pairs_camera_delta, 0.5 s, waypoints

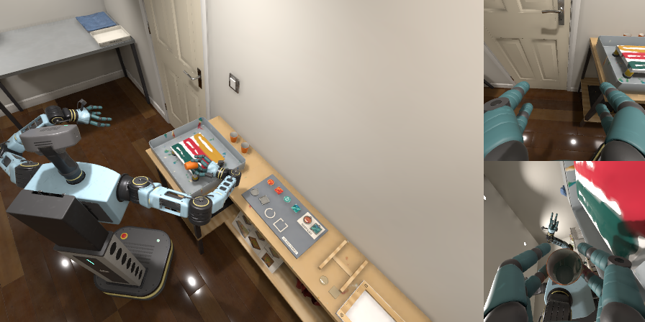R -243 12 1275, -92 -34 18, -16 77 62, 37, tips 19 -27 131, 19 27 131, -19 27 131, -19 -27 131. L -750 -244 1342, 59 -12 80, 67 62 -41, 100, tips 19 58 131, 19 -58 131, -19 -58 131, -19 58 131. Base. Camera 1174, 8 -60 -79

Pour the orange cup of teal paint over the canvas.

R: grip=+1 thumb thumb_x=+0 thumb_y=+0 thumb_z=+0 index index_x=+0 index_y=+0 index_z=+0 middle middle_x=+0 middle_y=-12 middle_z=-3 ring ring_x=+0 ring_y=+12 ring_z=-2 | L: position x=+0 y=+0 z=+0 grip=+1 index index_x=+0 index_y=+0 index_z=+0 middle middle_x=+0 middle_y=+0 middle_z=+0 ring ring_x=+0 ring_y=+0 ring_z=+0 | base forward=+0 left=+0 turn_left=+0.0
